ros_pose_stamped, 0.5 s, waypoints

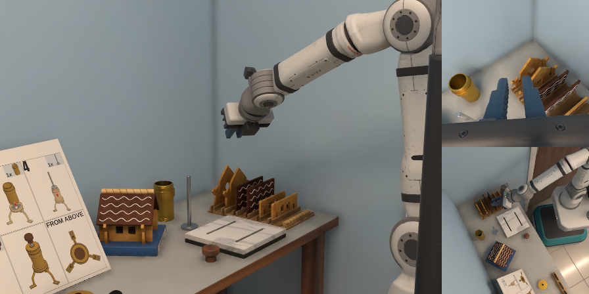R 614 69 232, 80 -14 -59, -20 -98 -4, 17. Camera -738 961 568, 82 -52 -22, -53 -85 -1
pose: {position: {x: 0.6138, y: 0.0691, z: 0.2325}, orientation: {x: 0.886, y: -0.099, z: 0.452, w: 0.029}}
gripper: {position: 0.0171}

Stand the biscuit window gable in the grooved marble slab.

pose: {position: {x: 0.6853, y: 0.0574, z: 0.1944}, orientation: {x: 0.821, y: -0.383, z: 0.382, w: 0.186}}
